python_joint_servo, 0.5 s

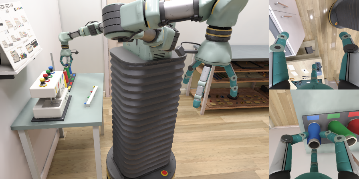R joints 47 73 -63 46 116 -85 -41, 361 -719 106, -1 0 -100, 82 58 0, 33, tips 0 -25 146, 22 13 146, -21 12 146. L joints 107 24 64 110 24 127 85, 162 585 446, 0 0 -100, 0 -100 0, 142, tips 0 82 147, 71 -41 147, -71 -41 147. Torso joints 406. Base. Camera 577 925 698, -42 -78 -46, -89 46 3
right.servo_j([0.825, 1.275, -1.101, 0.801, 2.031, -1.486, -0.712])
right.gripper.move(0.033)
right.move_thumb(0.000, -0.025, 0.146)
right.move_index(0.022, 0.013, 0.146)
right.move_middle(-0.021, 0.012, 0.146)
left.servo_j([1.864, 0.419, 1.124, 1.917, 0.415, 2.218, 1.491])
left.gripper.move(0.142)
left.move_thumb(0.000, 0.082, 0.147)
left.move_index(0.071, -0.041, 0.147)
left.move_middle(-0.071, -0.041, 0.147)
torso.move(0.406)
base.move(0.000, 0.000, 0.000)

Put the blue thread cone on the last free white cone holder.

right.servo_j([0.823, 1.276, -1.101, 0.802, 2.030, -1.484, -0.713])
right.gripper.move(0.043)
right.move_thumb(0.000, -0.030, 0.146)
right.move_index(0.027, 0.015, 0.146)
right.move_middle(-0.026, 0.015, 0.146)
